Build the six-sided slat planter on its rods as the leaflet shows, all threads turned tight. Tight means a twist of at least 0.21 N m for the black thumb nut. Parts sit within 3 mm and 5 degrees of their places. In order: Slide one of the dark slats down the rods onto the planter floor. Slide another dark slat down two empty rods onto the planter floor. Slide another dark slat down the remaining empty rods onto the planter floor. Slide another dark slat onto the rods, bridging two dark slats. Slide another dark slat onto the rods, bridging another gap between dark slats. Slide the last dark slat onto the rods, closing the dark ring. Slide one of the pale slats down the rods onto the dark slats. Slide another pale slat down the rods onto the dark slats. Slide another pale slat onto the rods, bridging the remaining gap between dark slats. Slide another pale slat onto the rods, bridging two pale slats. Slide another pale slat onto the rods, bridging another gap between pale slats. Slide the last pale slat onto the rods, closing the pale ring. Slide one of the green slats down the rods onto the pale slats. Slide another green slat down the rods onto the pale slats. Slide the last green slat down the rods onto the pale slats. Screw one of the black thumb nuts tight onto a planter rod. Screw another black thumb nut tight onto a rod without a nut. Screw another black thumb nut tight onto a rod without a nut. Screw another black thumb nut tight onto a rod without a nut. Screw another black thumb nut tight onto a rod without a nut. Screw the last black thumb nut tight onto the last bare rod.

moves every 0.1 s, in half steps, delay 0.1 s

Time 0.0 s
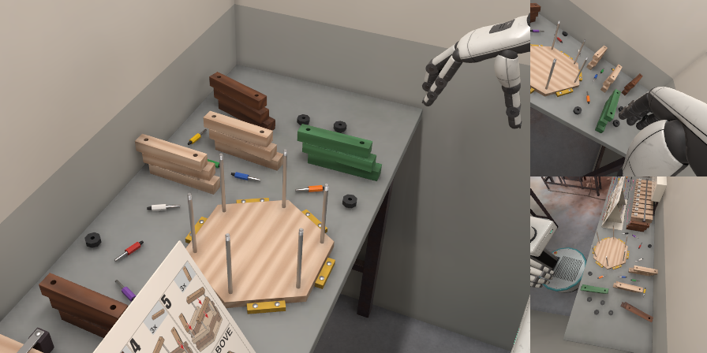C541 R600681501500600500414500551136t521485675i530648677m506649678r482650673l460647646e645583393

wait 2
Ri501500500m501500500r500485502l500497502
Ri503500500m502500500r501441491l502469509
Ri503500500m503500500r502416458l509424494
Rr503430424l510414454
Rr501468434l506445436
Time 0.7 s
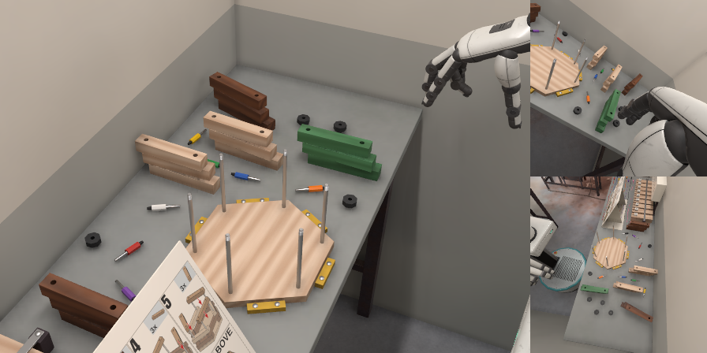C541 R600681501500600500414500551136t521485675i533648677m508649678r484573647l466588650e645583393

Rr501494466l501486451
Ri501500500r501500492l500501478
Ri501498501r501501497l501502491
R500498500t500506501i500491501m500494500
R500496500t500511502i500486501m500488500
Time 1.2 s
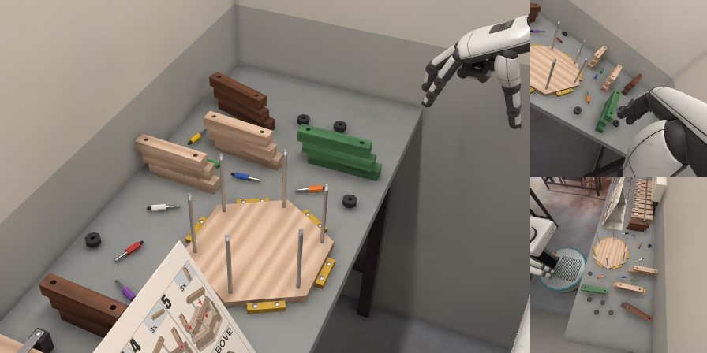C541 R600681501500600500414500551136t521484675i534647677m509649678r486557594l469555586e645583393

R500492500t500512501i500488500m500488500
R500488500t500513500i500490499m500488500
R500484500t500510500i500489500m500488500
R500482500t500511500i500488500m500488500
R498480504t500512500i500487500m500488500
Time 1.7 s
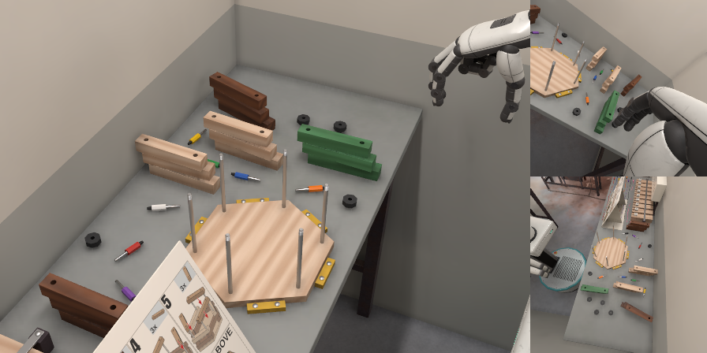C541 R600678501500600500414500551103t521503677i533626678m509629678r486557594l470556585e645583392

R497478508t500511500i500488500m500488500
R495478512t500510500i500488500m500488500
R493478519t500509500i500488500m500488500
R491480523t500510500i500488500m500488500
R490482528t500510500i500495500m500488500
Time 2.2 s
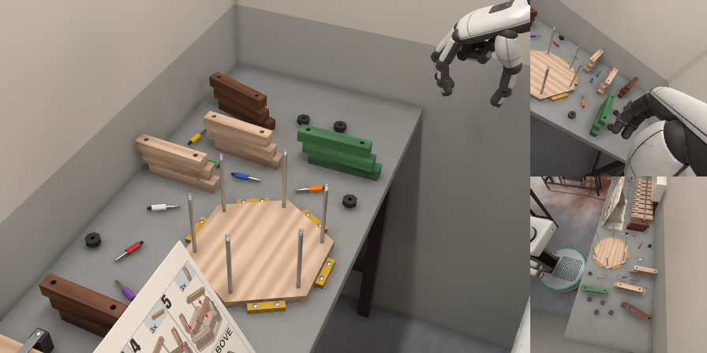C541 R598673504500600500414500551067t522520677i533606678m509610678r486557594l470556585e645583393

R487482530t500510500i500495500m500495500
R485482534t500504500i500499500m501500500
R486486533t500508499i500493499m500495499r500500499l500500498
R485488534t500502500i500499500m500497500r500499500l501500500
R485492534t500505499i500497499m500497499
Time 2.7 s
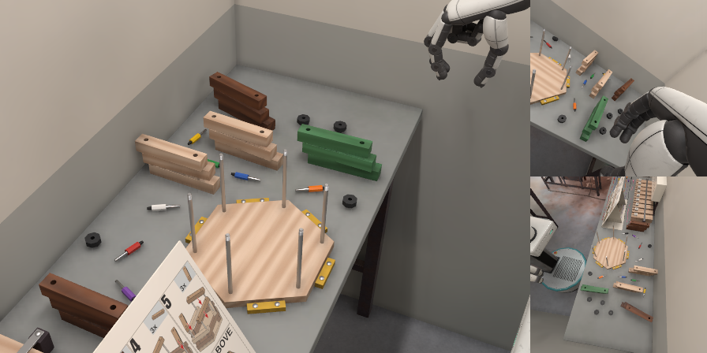C541 R595668513500600499414500551046t522532676i533598678m509600678r486557593l469556584e644581402

R485492534t501515497i499494499m500494498r500500497l501500498
R486494536t500501500i500502500m500501500r500501500l500500501
R486496536m500502501r500500501l500500501
R486498533r500500502
R487500530
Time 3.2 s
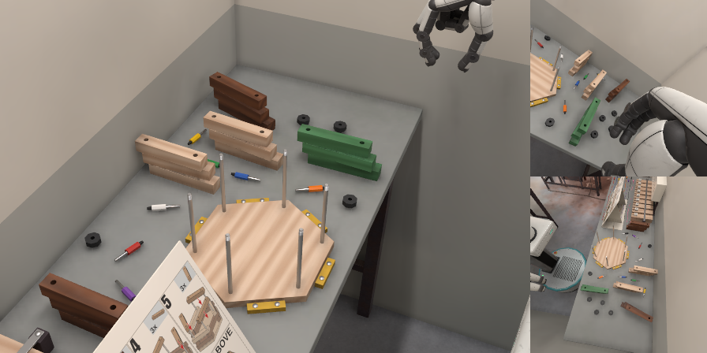C541 R591667523500600499414501550042t522535676i533599678m509599678r486557594l470556585e642581412

R488502526
R490506525
R491508521
R495510515
R496510511
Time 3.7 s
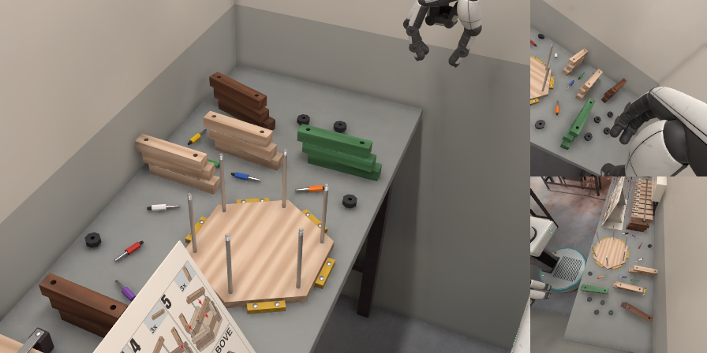C541 R588668529500600499414501551044t521534676i533600678m509600678r486557594l470556585e640582420

R498510507
R498510501
R500506500
hold
R502500499
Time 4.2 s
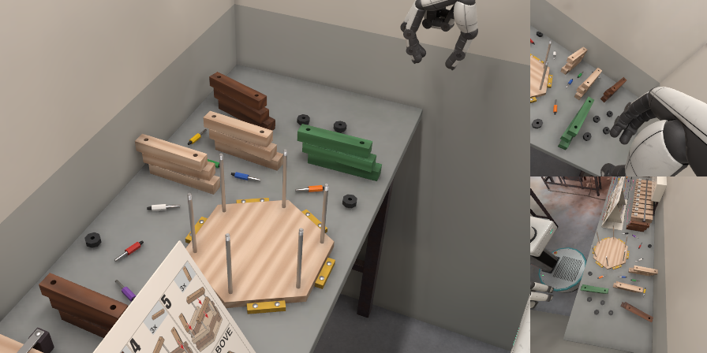C541 R587671531500600499414500551044t521534676i533600678m509600678r486557594l470556585e640582422

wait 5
R500498497
hold
hold
hold
R502504499
R502514499e500514500
R500528497e500532500
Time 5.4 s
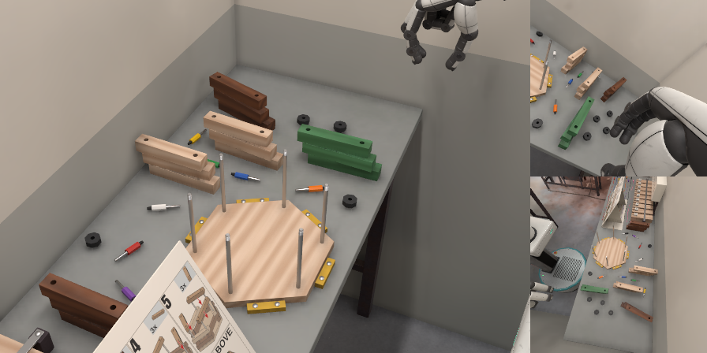C541 R587672531500600500414500551044t521534676i533600678m509600678r486557594l470556585e640582422

R500540497e500544500
R500550500e498544501
R500552500e500542503
R500546497e498540501
R500536497e502540499
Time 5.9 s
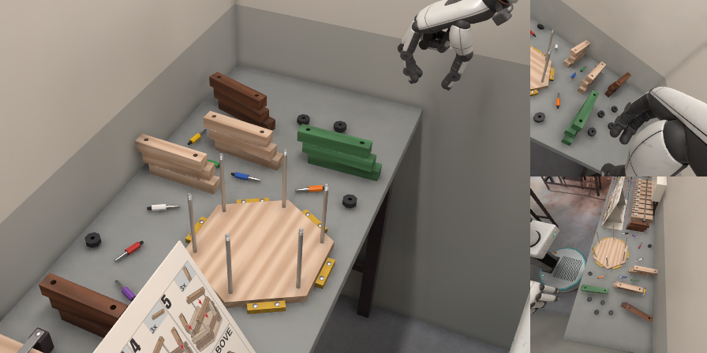C541 R587684531500600499414500551044t521534676i533600678m509600678r486557594l470556585e640592422

R502536499e500542500
R500538500e500542500
R500542500e500542500
R500542500e500542500
R502540499e500540500
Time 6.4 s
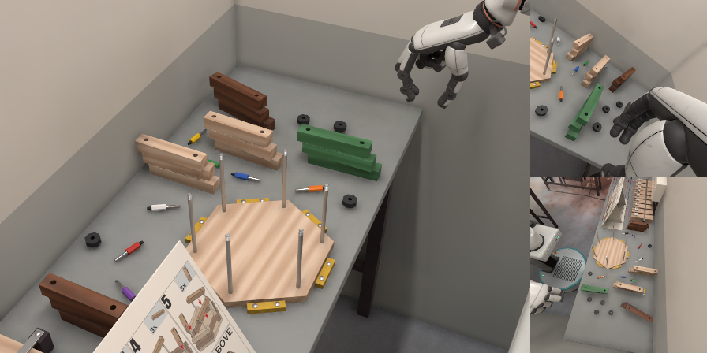C541 R587695531500600499414500551044t521534676i533600678m509600678r486557594l470556585e640603422

R500538497e502542499
R500530497e502542496
R502516499e502530496
hold
R500498500
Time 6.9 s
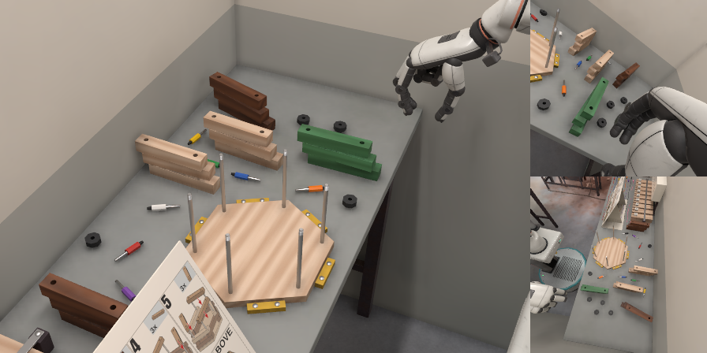C541 R587703531500600500414500551044t521534676i533600678m509600678r486557594l470556585e640614422

hold
hold
hold
B502497504
B509490516
B520479532
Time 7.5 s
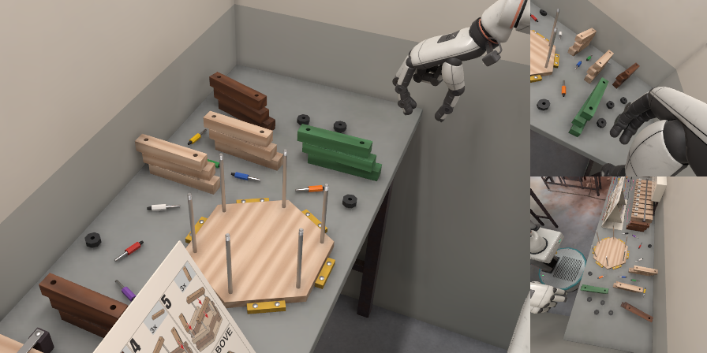C541 R587703531500600500414500550044t521534676i533600678m509600678r486557594l470556585e640614422

B530469547
B537462558
B541459564
B542459566
B539461564
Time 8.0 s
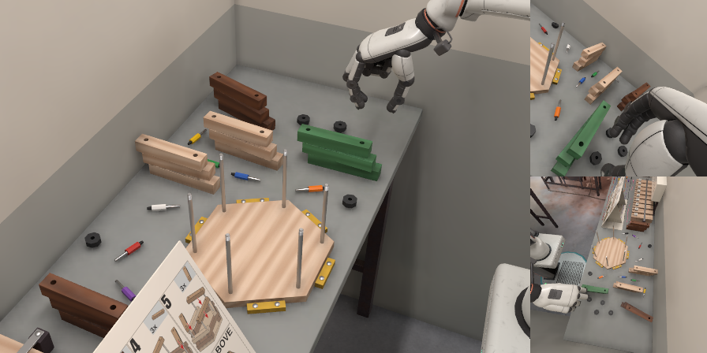C541 R559703539500600499406500534044t521534676i533600678m509600678r486557594l470556585e630614441

B533466554
B526473542
B516483527
hold
hold
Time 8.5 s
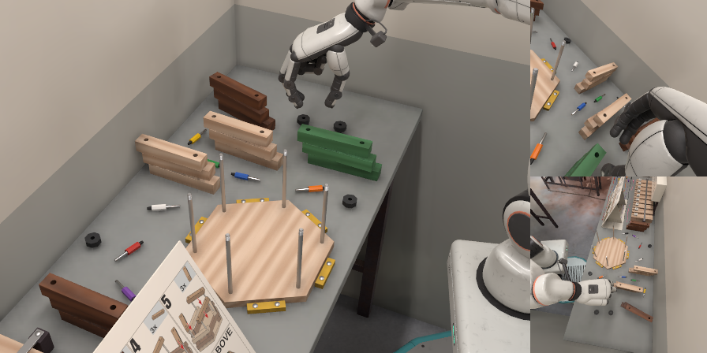C541 R529703542501600499402501517045t521534676i534600678m509600678r486557594l470556585e617614458

hold
hold
hold
hold
hold
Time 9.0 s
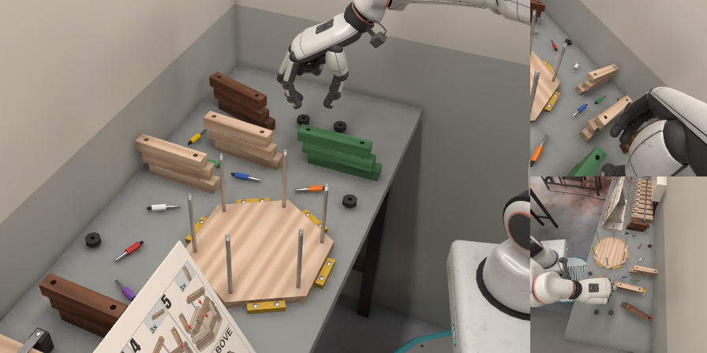C541 R529703541500600499401500516045t521534676i534600678m509600678r486557594l470556585e617614458

R499484498
R495468493500496500500
R479462472501480504500
R460468449500460506500
R441474426498446507500
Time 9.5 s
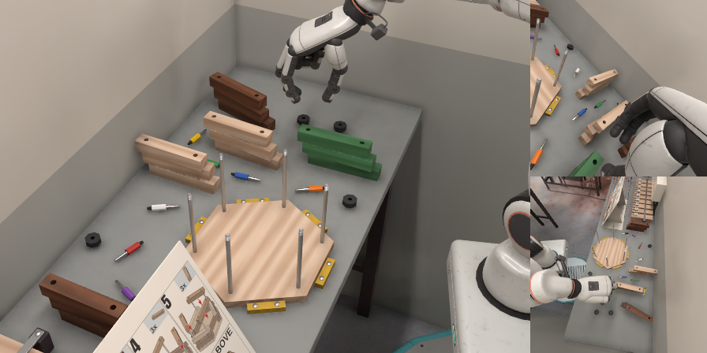C541 R527698539499600500401499511045t521534676i533600678m509600678r486557594l470556585e617614457

R427476412498440507500
R419480402496440508500
R419486402495444508500
R419490402495446508500
R419490400494448507500
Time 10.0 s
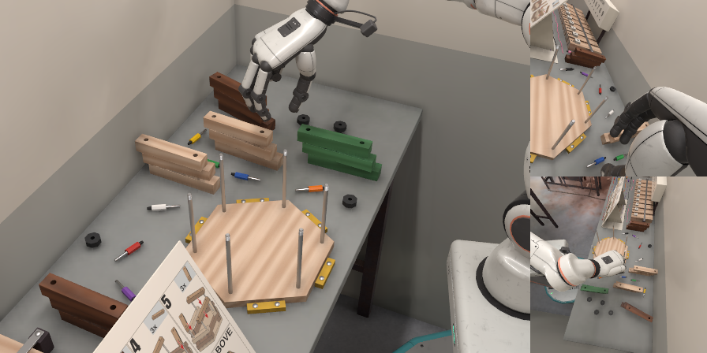C541 R507692516493600497409493459045t521534676i533600678m509600678r486557594l470556585e610615462

R416492399491450505500
R419496402491456505500
R417500401494458507500
R419500400494462507500
R417502401493466505500
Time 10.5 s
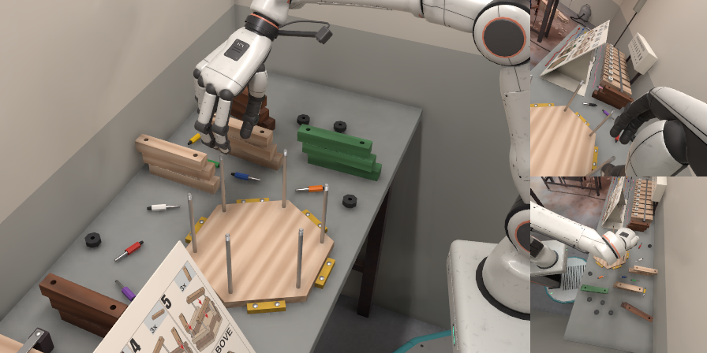C541 R488690492492599491433488427045t521534676i533600678m509600678r486557594l470556585e593621468

R419504402495472504500
R419506400495480504500
R419508400495486504500
R419512402
R421516401
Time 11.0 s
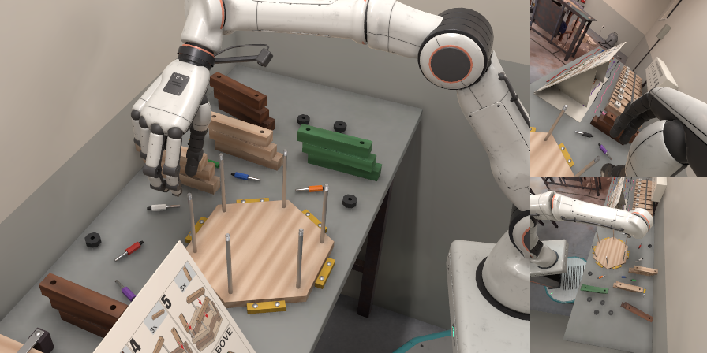C541 R463691463494599485456484412045t521534676i533600678m509600678r486557594l470556585e573631467

R421520401
R420526404
R423536407
R426544410
R435558422
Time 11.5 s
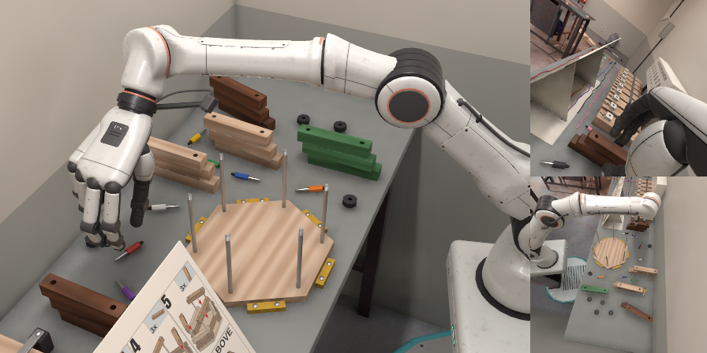C541 R441698437494599485456484412045t521534676i533600678m509600678r486557594l470556585e556645460

R449568438
R470562464
R486548484
R497524497
hold
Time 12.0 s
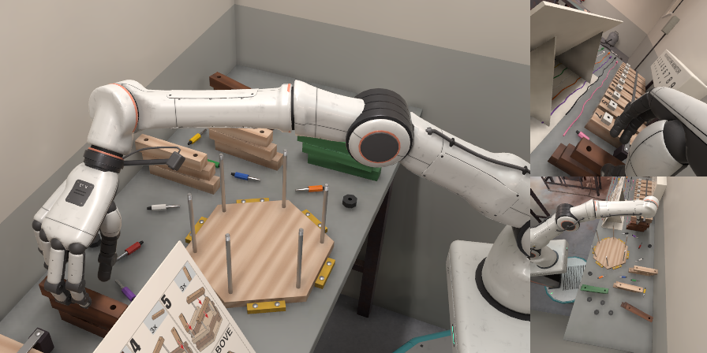C541 R430713422493599485456483412045t521534676i533600678m509600678r486557594l470556585e546658454

hold
R501498502500500500500
hold
hold
hold
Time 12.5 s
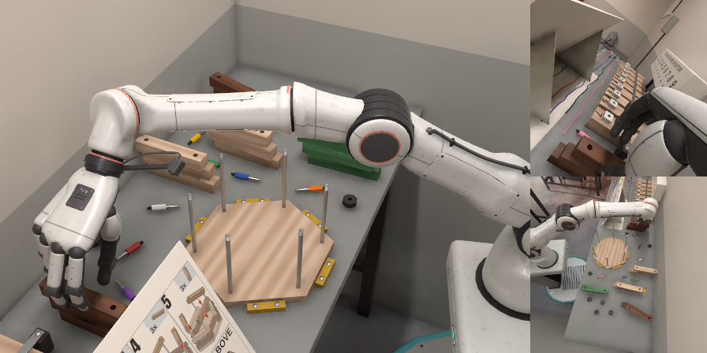C541 R429715422493599484456483412045t521534676i533600678m509600678r486557594l470556585e546658454

hold
R503496503
hold
hold
hold
R503516501t500504500i500499500m500498500
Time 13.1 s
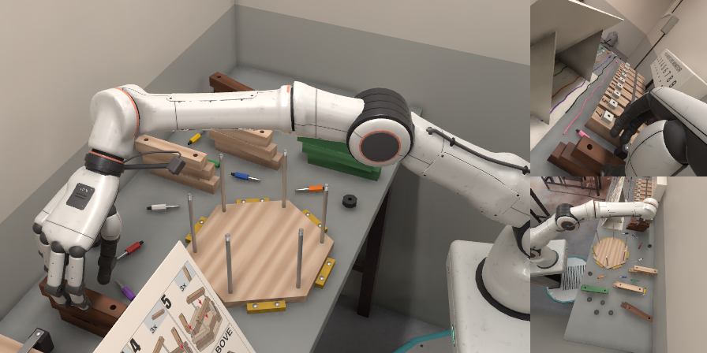C541 R429714423493599484456483412045t521534676i533600678m509600678r486557594l470556585e547658454

R504534501t500506500i500496500m500495500
R504538501
R503528501t500504500i500496500m500495500
R503516501t500504500i500496500m500495500
R503508503m500495500
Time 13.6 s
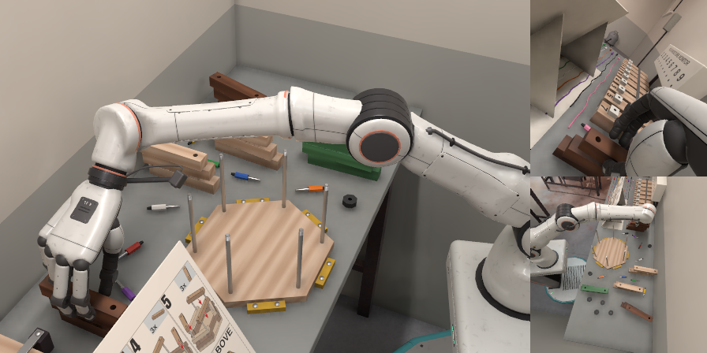C541 R430722423493599484456483412033t522540677i533595678m509594678r486557594l470556585e547658454

Rt500504500i500496500m500495500
Rt500498500i500496500m500501500
Rm500501500
Rt500507498i500499499m500496498
Rt502523494i499492498m499488496r500501497l500500497
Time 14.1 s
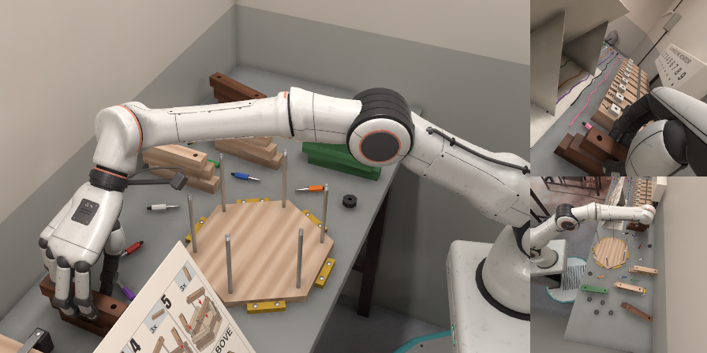C541 R430723423493599484456483412030t521540677i534590678m509592678r486557594l470556585e547658455

Rt503536488i498485495m499482493r500500496l501500496
R502494499t504538486i497482494m499481492r500500496l501501496
R503478501i497482494m499481492r500500496l501501496
R506460504500502500500r500500496l501501496
R516440520500514500500r500501496
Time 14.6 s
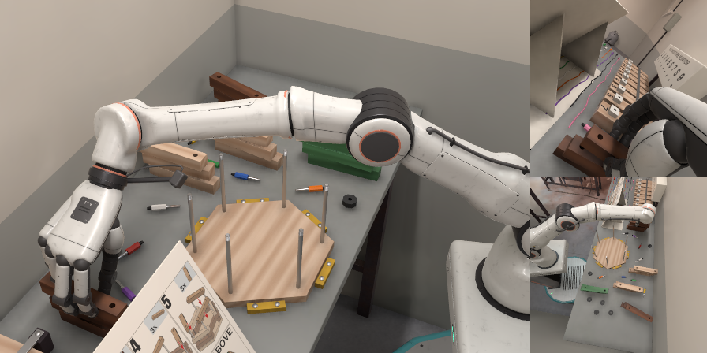C541 R430720423493599484456483412024t522544676i533590677m508589677r486557588l470557579e547658454

R529432532500526500500r500501496l500501497
R539428541501536502500
R544444544501542502500t503538485r499501496l500501497
R546454549501548502500
R548456550500552500500r499501497l500501497
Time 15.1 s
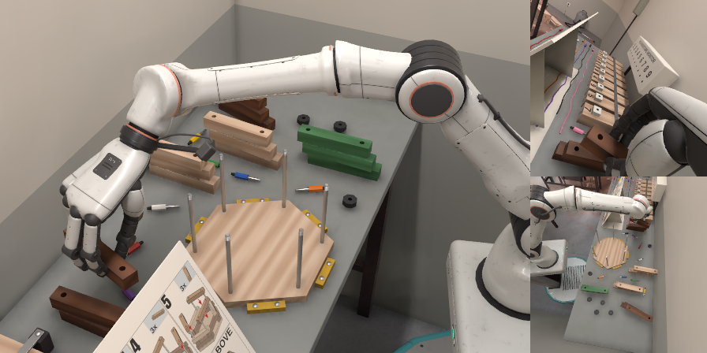C541 R438705432488598487432482429024t522544676i533590677m508589677r486558582l470558575e563637455

R552456554502558499500
R553460557503562501500r500502498
R552464555503560501500
R546470549504552499500
R539476543504546499500
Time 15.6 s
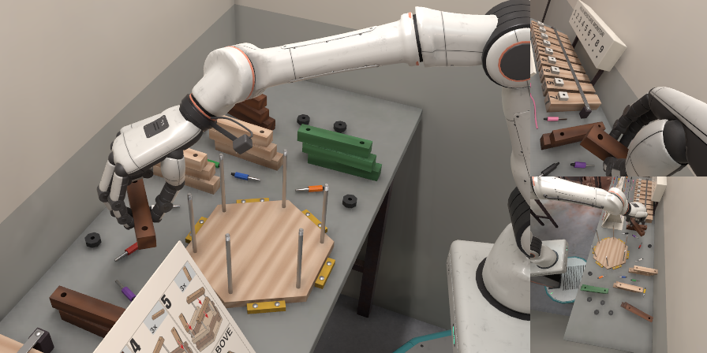C541 R451695447482598494405481475024t522544676i533590677m508589677r486560580l469559572e591619452

R536478540504544499500
R535478538504542499500
R535480536504540499500t502537485r499501499
R535482536504540499500
R536484540504544499500
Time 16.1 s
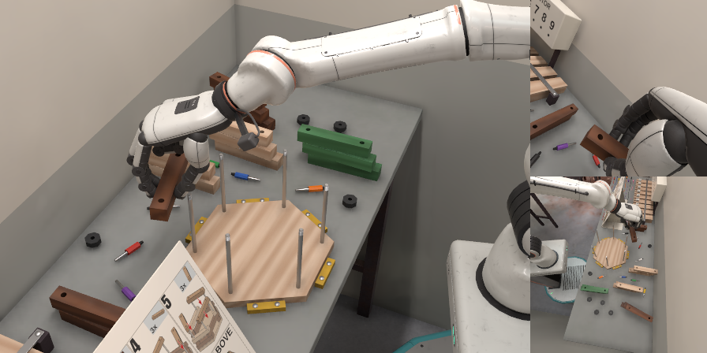C541 R461690458482598502403482514024t522544676i533590677m508589677r486561579l469559572e605615449

R538484546506550498500
R539482549506552498500
R547484557503562497500
R555482569503574497500
R558486572506580498500
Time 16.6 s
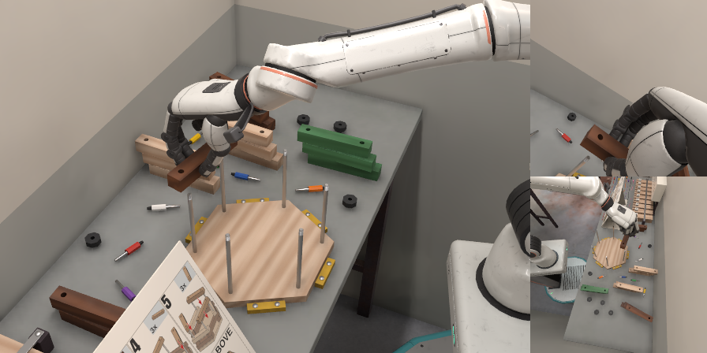C541 R473687472486598510422482560024t522544676i533590677m508589677r485561579l469559572e612614448

R560492576506586498500
R556506571505584496500
R550516567502578495500
R538528550502560495500
R522534530502534495500
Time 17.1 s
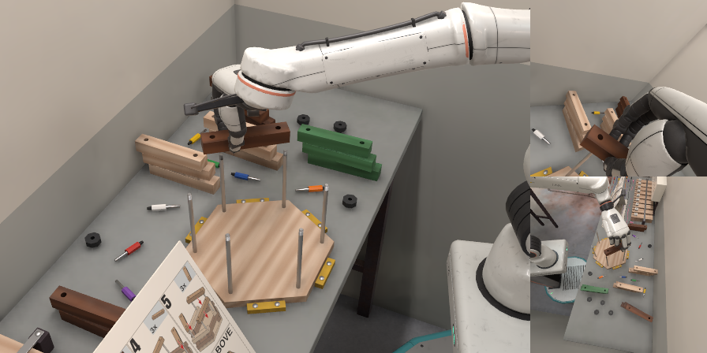C541 R488688491497598518482482597024t522544676i533590677m508589677r485561579l469559572e604615447

R510528511502514495500
R503512503
Rt501537485r500501500
R503498501
hold
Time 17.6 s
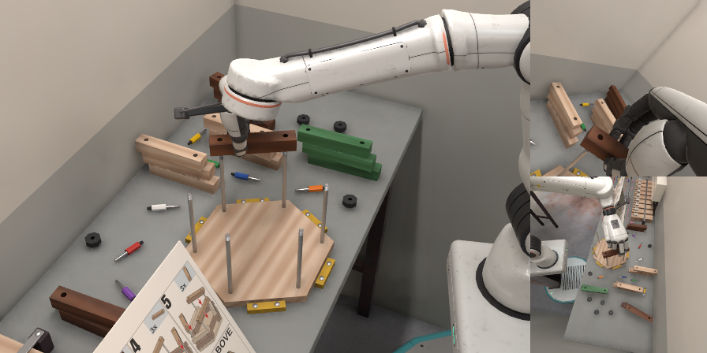C541 R490693493501598519492481598024t521544676i533590677m508589677r485561579l469559572e599616448

R503500501500498500500
R502504499499496498500
R502508499497494499500
R503510501
R503510501
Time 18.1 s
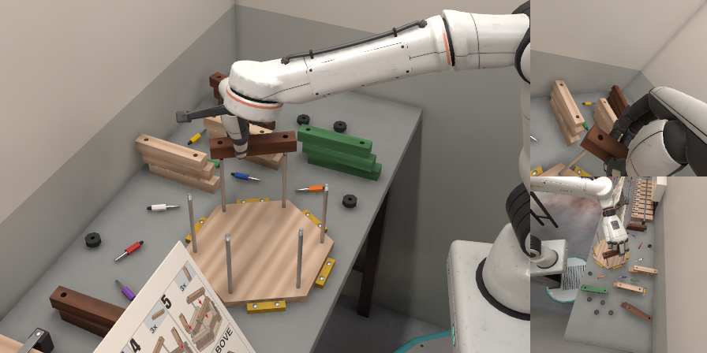C541 R490694493501598518488482598024t521544676i533590677m508589677r485561580l469559572e599616448

R502510499
R502510499
R502510499
R502510499
R502510499
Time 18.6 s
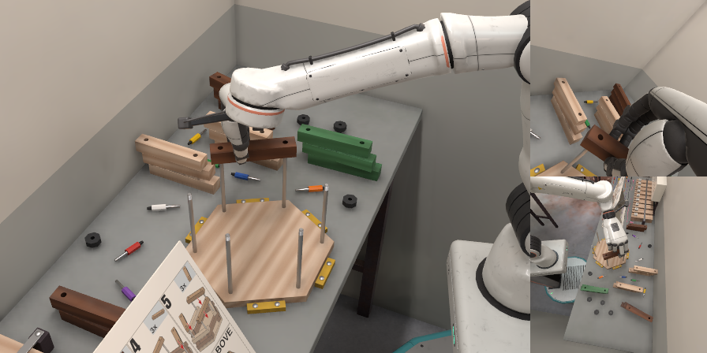C541 R490698493501598518488482598024t521544676i533590677m508589677r485561580l469559572e599616448

R502510499
R502508499
hold
hold
hold
R503516501
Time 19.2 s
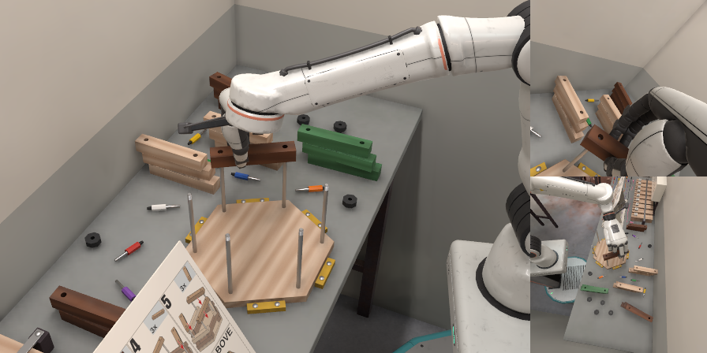C541 R490700493501598518489482598024t521545676i533590677m508589677r485561580l469559572e598616448

R503536501498500501500
R503556501494500502500
R505566502494500502500
R505570502495500504500
R503572501
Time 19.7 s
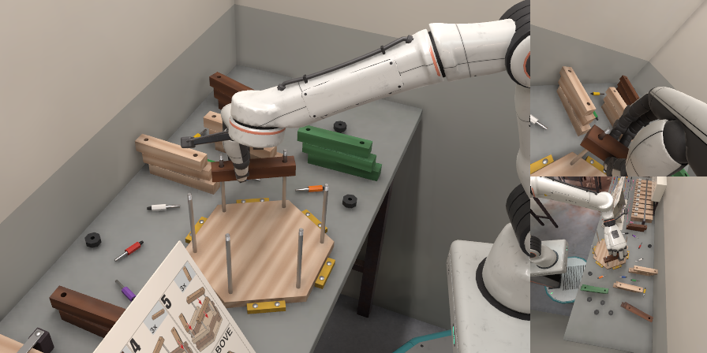C541 R490711493500599515489485598024t521545676i533590677m508589678r485561580l469559572e596617448

R503570501
R503568501
R503558501
R503544501
R503520501
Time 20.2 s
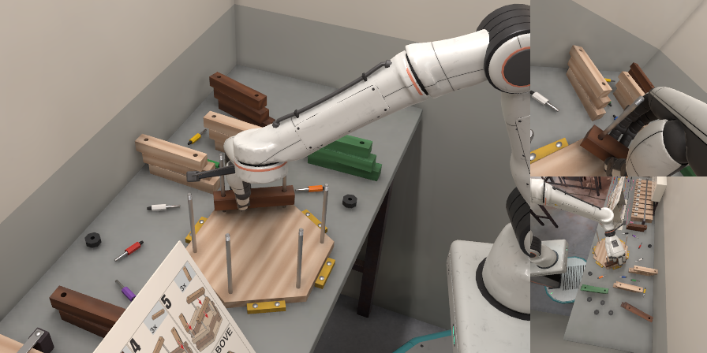C541 R490730494499599514489486598024t521544676i533590677m508589678r485561580l469559572e589620449

R503504501t501537486
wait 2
R502500499t500519494i499491497m500490496
R502502499t500500499i500499500m500499500
Rt500499500i500501500m500501500
R503500501t500499500i500502500m500501500
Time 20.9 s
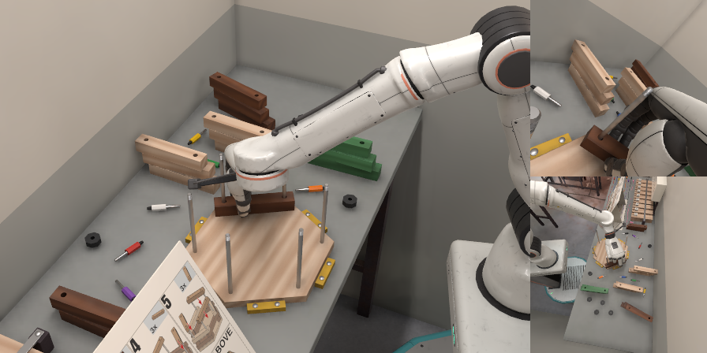C541 R490733494498599514489486598025t521543676i533590677m508590678r485561580l469559572e588620449

R503496501t500499500i500502500m500502500
R503490501t500498500i500503500m500502500
R502474499t500491500i500509500m500509500r500497504l501498504
R502456499i500508500m500507500r500496505
R502422499t501494500i501504500r500497509l501497505
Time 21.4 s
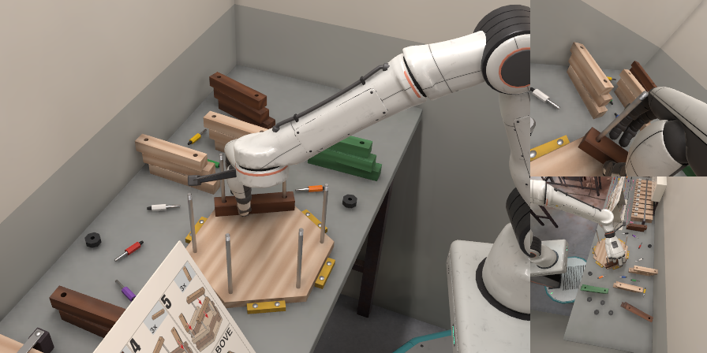C541 R491729494498599514489486598040t521536676i533598678m508597678r486559582l469558574e589620449

R500390500r500499507l501499506
R499370496m501501500r500499505
R491372488499494498500r500500503l500500504
R474398465499468498500r500500503
R455426442497442499500r500500503l500500503
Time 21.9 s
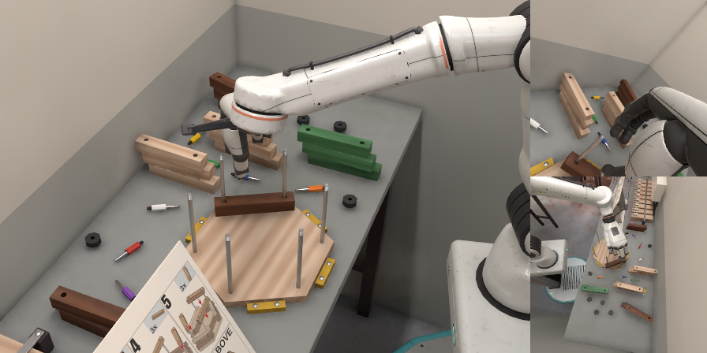C541 R489700491498599514485486598046t521533676i534599678m509600678r486557591l469556582e599616448

R445458426497424499500l501500502
R439482422498416501500
R438502418498412501500l501500501
R439512422496414501500
R447516432495426504500
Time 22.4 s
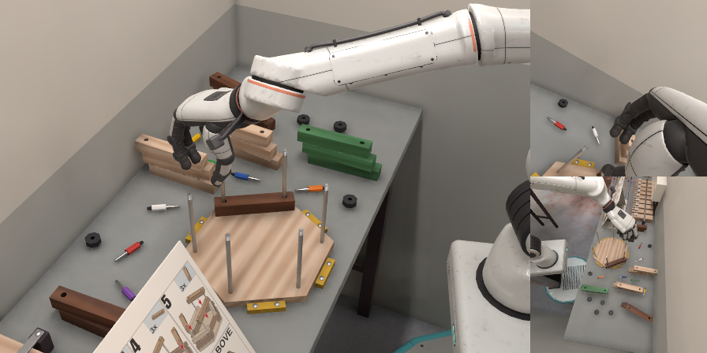C541 R473694471493599509422489562046t522533676i534599677m509600678r486557593l470556584e607614447

R454514444495438504500
R461516451497444503500
R462518454497448503500
R465520457496452501500
R464518460496454501500
